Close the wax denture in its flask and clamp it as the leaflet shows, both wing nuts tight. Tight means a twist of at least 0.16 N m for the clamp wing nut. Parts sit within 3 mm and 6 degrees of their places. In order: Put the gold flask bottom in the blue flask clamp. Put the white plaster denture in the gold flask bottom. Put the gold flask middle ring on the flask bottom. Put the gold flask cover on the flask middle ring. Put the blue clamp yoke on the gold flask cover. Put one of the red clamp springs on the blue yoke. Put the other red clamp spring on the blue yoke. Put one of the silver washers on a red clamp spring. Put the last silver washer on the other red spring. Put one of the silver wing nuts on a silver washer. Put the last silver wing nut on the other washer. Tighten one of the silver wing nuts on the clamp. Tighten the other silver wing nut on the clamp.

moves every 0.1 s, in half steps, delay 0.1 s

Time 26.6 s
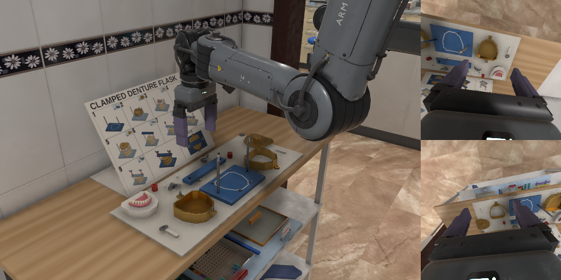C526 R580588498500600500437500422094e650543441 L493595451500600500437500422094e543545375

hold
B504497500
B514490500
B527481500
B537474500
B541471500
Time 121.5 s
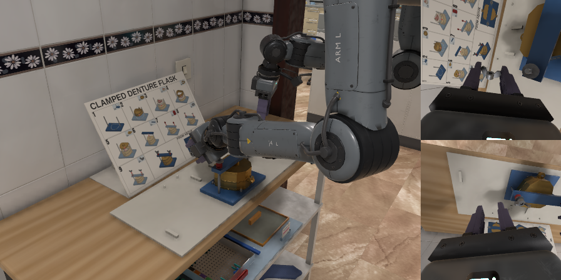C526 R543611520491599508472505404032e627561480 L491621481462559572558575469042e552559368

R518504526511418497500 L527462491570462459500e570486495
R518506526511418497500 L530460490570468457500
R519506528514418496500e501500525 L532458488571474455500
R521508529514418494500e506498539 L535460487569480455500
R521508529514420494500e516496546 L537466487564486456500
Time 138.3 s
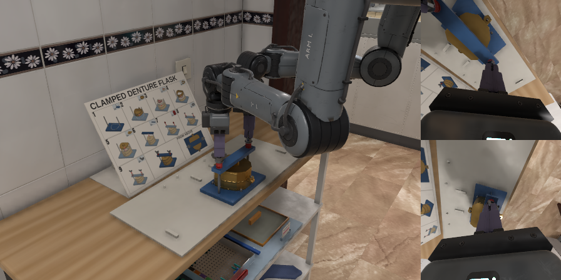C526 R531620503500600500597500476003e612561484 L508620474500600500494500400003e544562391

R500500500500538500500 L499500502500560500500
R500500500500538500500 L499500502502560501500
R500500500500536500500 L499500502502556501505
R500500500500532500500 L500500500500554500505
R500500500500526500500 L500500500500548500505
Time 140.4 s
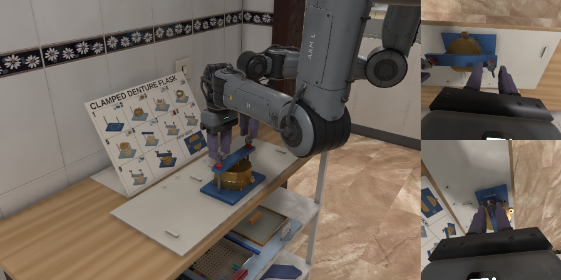C526 R531620503500600500575500434024e615561483 L508620474500600500427500432036e544562391

R515450514503500503500 L476434460508500508500
R534442528506500508500 L459428430511500513500
R554442546509500513500 L450436413512500518500e535494427
R563452555511500513500e543498464 L456458421510500515500e539492442
R560466554511500511500e539498473 L465480440508500508500e534492462
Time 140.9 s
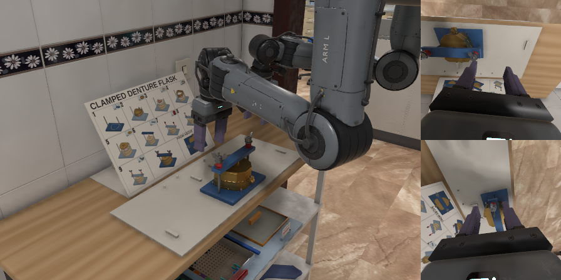C526 R538608510493600505575508434057e620561475 L500605460491599508427498432060e550561379

R547478546508500508500 L478490469e518496480
R536490533505500504500 L493496490499500502500e502498492
R518496517 Le495500496
R507498506
hold
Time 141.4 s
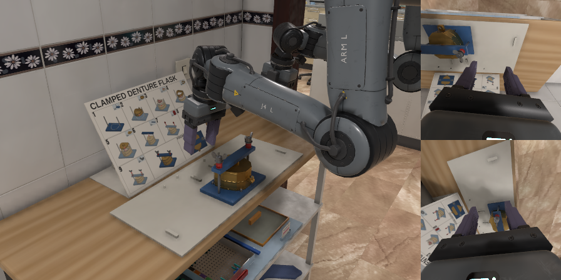C526 R550603521487598511574517435060e627560470 L495602452486598511427498432060e555560374

hold
hold
hold
hold
hold
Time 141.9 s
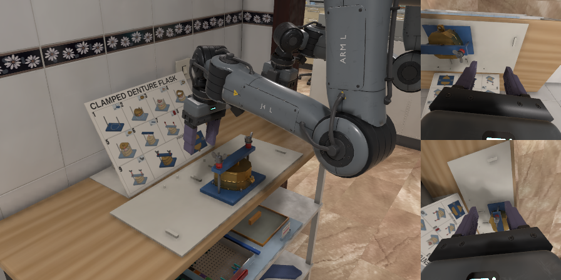C526 R550603521487599511574517435060e627560469 L495603452486598511427497432060e555560374

hold
hold
hold
hold
hold
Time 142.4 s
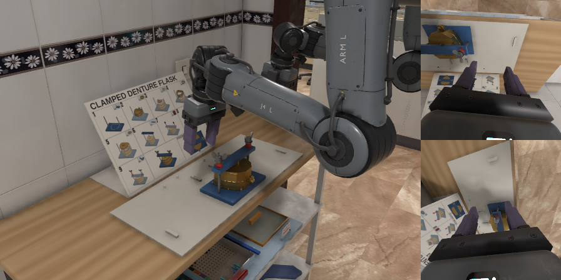C526 R550603521487599511574517435060e627560469 L495603452486598511427497432060e555560374

done
